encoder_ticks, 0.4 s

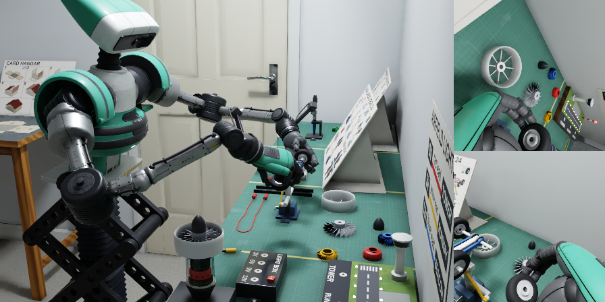R joints 51 49 -35 106 70 -59 31, 565 -132 151, -1 50 -87, 96 23 13, 41, tips 15 17 124, 24 74 126, 6 73 125, -10 43 56, -22 42 51. L joints 55 49 -52 93 105 -39 91, 595 71 152, 8 -99 7, -62 1 79, 41, tips 14 -18 125, 23 -73 125, 6 -74 125, -10 -43 56, -22 -42 51. Torso joints 231. Base. Camera 782 -1389 617, -26 92 -29, 96 26 -2
2623,2610,1652,3250,2848,1373,2401,41,15,17,124,24,74,126,6,73,125,-10,43,56,-22,42,51,2678,2604,1456,3106,3247,1600,3082,41,14,-18,125,23,-73,125,6,-74,125,-10,-43,56,-22,-42,51,231,0,0,2048

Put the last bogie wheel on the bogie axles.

2623,2610,1652,3250,2848,1373,2401,26,16,28,123,23,68,125,6,68,124,-10,43,56,-22,42,51,2680,2602,1448,3114,3231,1614,3107,26,15,-32,123,23,-67,124,6,-67,124,-10,-43,56,-21,-42,51,231,0,0,2048
